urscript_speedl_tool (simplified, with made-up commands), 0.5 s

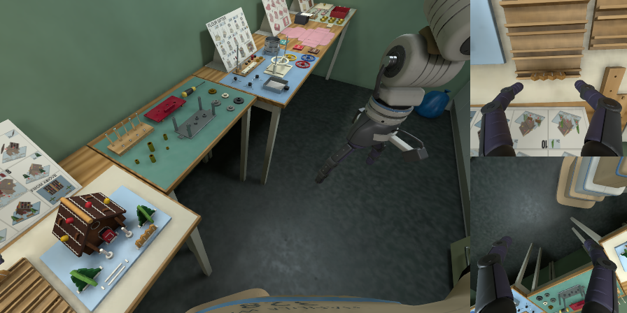R 247 361 278, 0 100 0, -93 0 -37, 123, tips 0 -70 146, 0 70 147. L -658 598 104, 1 100 0, -52 0 -86, 87, tips 0 52 146, 0 -51 147. Base. Camera 673, 0 76 65, 100 0 0

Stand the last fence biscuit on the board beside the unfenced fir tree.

right: speedl(in_tool([-0.001, 0.000, 0.000, 0.00, 0.00, 0.00]), a=5)
right: rq_move(7)
right: set_thumb([0.000, 0.000, 0.000])
right: set_index([0.000, 0.000, 0.000])
left: speedl(in_tool([0.005, -0.003, 0.050, -0.01, -0.01, 0.00]), a=5)
left: rq_move(78)
left: set_thumb([0.000, 0.000, 0.000])
left: set_index([0.000, 0.000, 0.000])
set_base([0.000, 0.000, 0.000])
